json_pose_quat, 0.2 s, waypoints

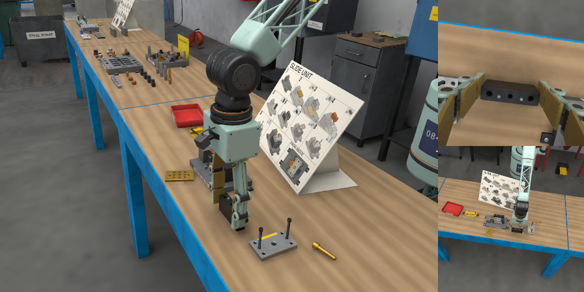R 984 36 42, 0 0 -100, 0 -100 0, 95. Camera 1316 643 580, -40 -79 -47, -90 44 1
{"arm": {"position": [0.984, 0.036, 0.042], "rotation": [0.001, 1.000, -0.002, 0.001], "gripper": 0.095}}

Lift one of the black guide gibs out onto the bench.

{"arm": {"position": [0.983, 0.035, 0.042], "rotation": [0.002, 1.000, -0.001, -0.001], "gripper": 0.086}}
